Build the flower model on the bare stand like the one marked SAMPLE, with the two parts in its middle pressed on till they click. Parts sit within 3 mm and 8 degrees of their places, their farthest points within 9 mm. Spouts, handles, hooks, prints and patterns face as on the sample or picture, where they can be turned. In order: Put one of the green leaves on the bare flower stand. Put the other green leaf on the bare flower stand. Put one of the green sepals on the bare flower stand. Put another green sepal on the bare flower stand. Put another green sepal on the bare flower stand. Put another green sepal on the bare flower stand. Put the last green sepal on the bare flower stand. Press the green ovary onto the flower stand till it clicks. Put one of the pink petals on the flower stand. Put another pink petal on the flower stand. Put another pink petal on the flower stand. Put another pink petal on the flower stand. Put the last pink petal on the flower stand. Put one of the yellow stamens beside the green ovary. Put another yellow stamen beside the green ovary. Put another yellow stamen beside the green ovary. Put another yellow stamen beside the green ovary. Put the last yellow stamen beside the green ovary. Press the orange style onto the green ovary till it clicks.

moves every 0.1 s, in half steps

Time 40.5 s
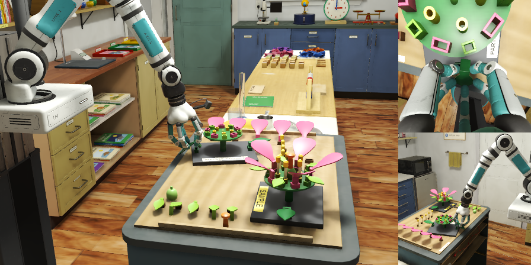C519 R487640630523597504423521439038t500472646i527492646m515521645r485521646l475492645e419493615

hold
hold
hold
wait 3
R479488494501490506500
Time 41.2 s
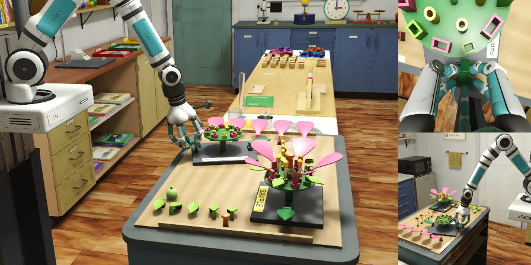C519 R487639630522597504424520438038t500472646i526492646m515521645r485521646l475492645e419493615

R468478485499478512500
R498464460498466518500
R537454434496456523500
R567450414497454526500
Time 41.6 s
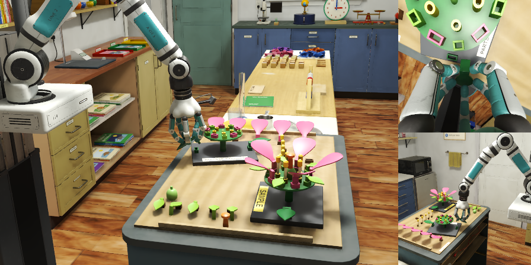C519 R489631620506600506441509420037t500472646i526492646m515521645r485521646l475492645e418492610

R583448407493454525500
R589454410490456523500
R590462422488458521500
R574474442490466517500
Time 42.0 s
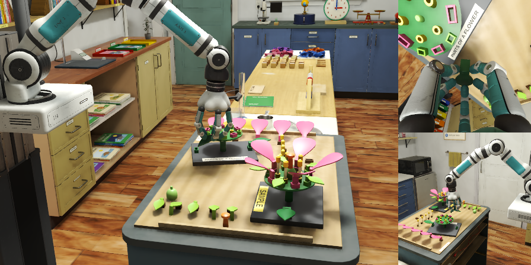C519 R508623602488599499469495405037t500472646i526492646m515521645r485521646l475492645e429502603

R552484464493478511500
R526490481496488504500
R507494493498496500500
hold
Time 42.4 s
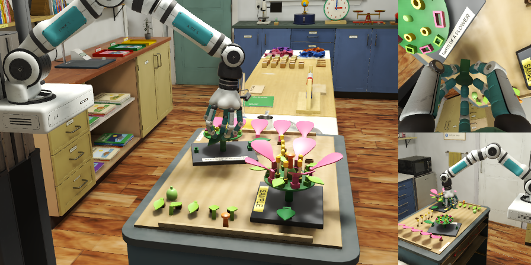C519 R514621599484599495477492403037t500472646i526492646m515521645r485521646l475492645e435508602

hold
R498500498
B504504500
R498498498 B512512500
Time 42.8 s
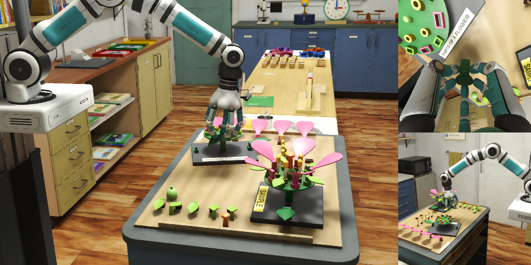C519 R514621599485599495477492403037t500472646i526492646m515521645r485521646l475492645e435508603

B523522500
B532531501
B539538501
B542542501
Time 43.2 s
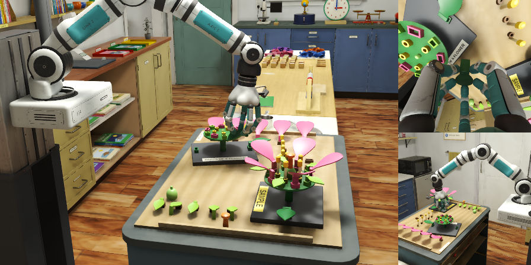C519 R532621610485599495477492403037t500472646i526492646m515521645r485521646l475492645e451508612

B543542500
B541540500
B536535501
B529529501
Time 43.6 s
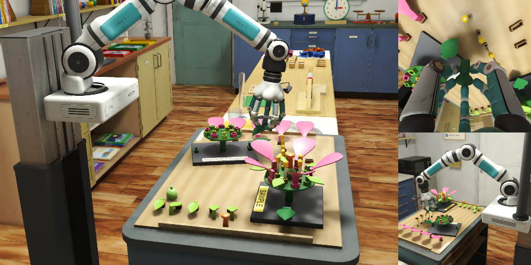C519 R553622623484599495477492403037t500472646i526492646m515521645r485521646l475492645e472508625

B521520500
B511511500
hold
hold
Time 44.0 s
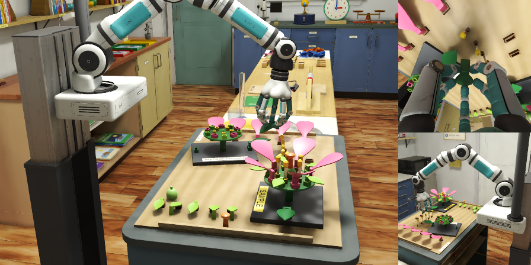C519 R558621625485599495477492403037t500472646i526492646m515521645r485521646l475492645e479507629

hold
hold
hold
hold
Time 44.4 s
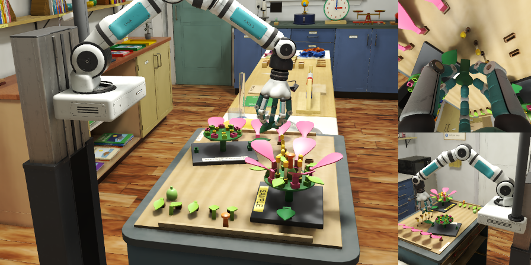C519 R558621625485599495477492403037t500472646i526492646m515521645r485521646l475492645e479508629

hold
R498498496
R504502483500498500500
R514506466498494502500
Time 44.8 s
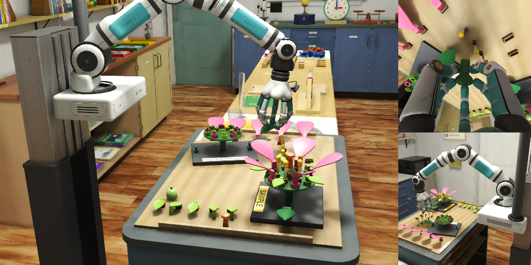C519 R559622623484599495479491403037t500472646i526492646m515521645r485521646l475492645e479509628

R531514448493482507500
R548520439487468511500
R555528434483460514500
R559530435479456514500
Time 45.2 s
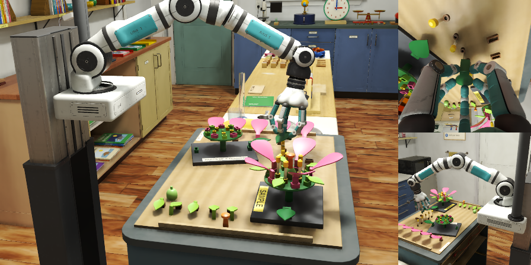C519 R570627610478596481503481402037t500472646i526492646m515521645r485521646l475492645e488523626

R559530435477454512500
R558530438477454511500
R550532438477456507500
R538536444480462504500
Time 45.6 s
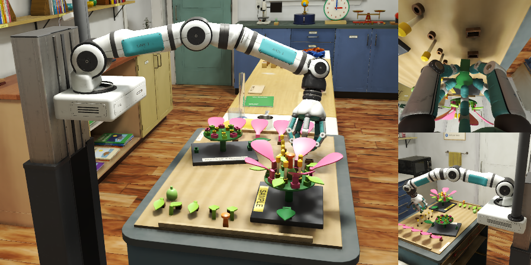C519 R582634596481589459536467413037t500472646i526492646m515521645r485521646l475492645e496545626

R522534461488476501500
R506530479494490499500
R499516492
hold
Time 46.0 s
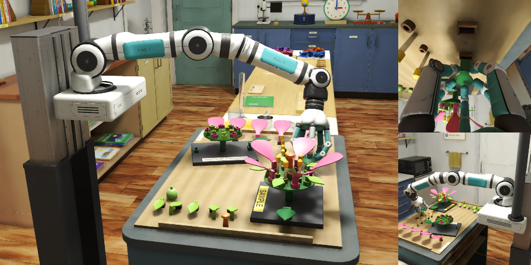C519 R584640592484587454543464417037t500472646i526492646m515521645r485521646l475492645e497552625

hold
hold
R496498500502498500500
R496500500502496500500
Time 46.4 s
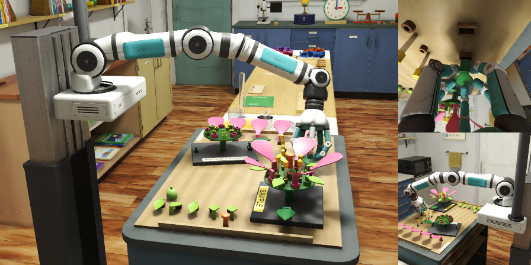C519 R584640592485588454543465417037t500472646i526492646m515521645r485521646l475492645e497552625

R496500500
R496502500
R498504500
R498506498
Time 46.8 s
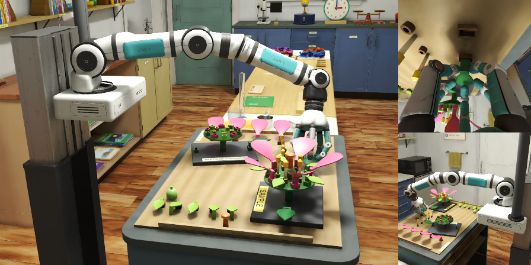C519 R584641592485588454544465417037t500472646i526492646m515521645r485521646l475492645e497552625

R496506498
R496504498
hold
hold
hold
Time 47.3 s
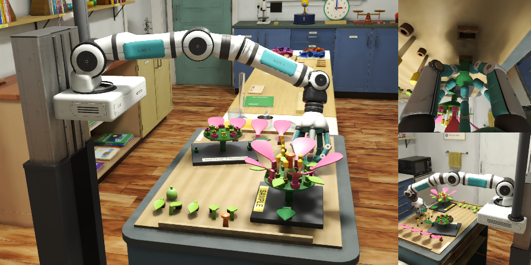C519 R584642592485588454544465417037t500472646i526492646m515521645r485521646l475492645e497553625

R496502498
R496506498
R498506498
R498504498
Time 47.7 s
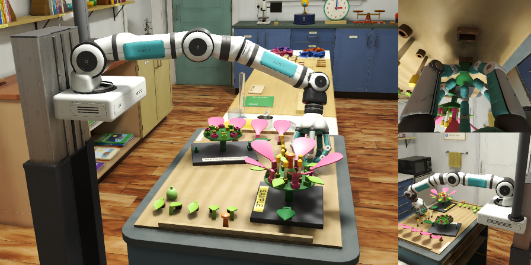C519 R584643592485588454544465417037t500472646i526492646m515521645r485521646l475492645e497554625

hold
hold
hold
Rt500502500i499499500
R496500500t500501500
